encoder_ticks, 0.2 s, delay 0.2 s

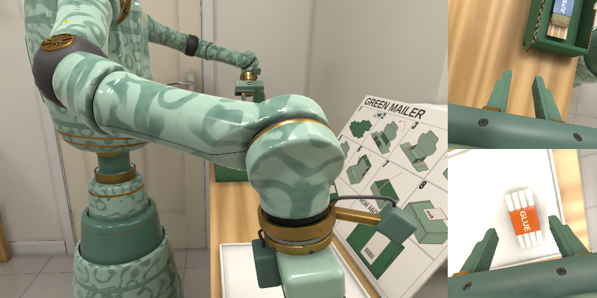R joints 1 60 14 57 89 -86 0, 321 -704 68, 16 -3 -99, -18 -98 0, 71. L joints 79 43 -92 88 123 -73 -40, 492 159 160, -6 -45 -89, -99 13 0, 30. Torso joints 383. Base. Camera 188 -922 346, 17 94 -29, 98 -18 0
2063,2729,2205,2700,3060,1065,2043,71,2952,2537,1001,3045,3448,1221,1595,30,383,0,0,2048

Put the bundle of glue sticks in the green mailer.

2139,2679,2165,2583,3001,1147,1908,71,2952,2538,1001,3045,3448,1221,1595,30,383,0,0,2048
